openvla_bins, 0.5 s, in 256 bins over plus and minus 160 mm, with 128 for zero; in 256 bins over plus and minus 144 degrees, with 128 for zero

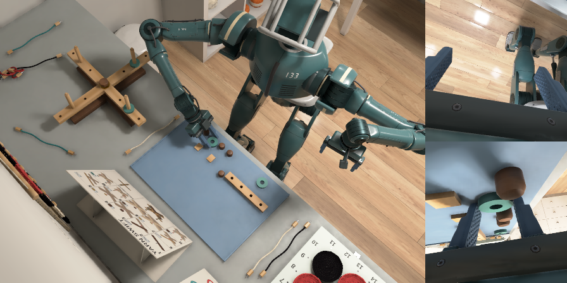R -4 -4 1731, 50 69 53, 58 -72 39, 43. L 432 60 1483, -3 44 90, -82 -52 23, 110. Base. Camera 2370, 3 -45 -89

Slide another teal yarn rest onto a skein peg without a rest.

123 120 111 128 128 128 76 128 128 128 128 128 128 255 128 128 128
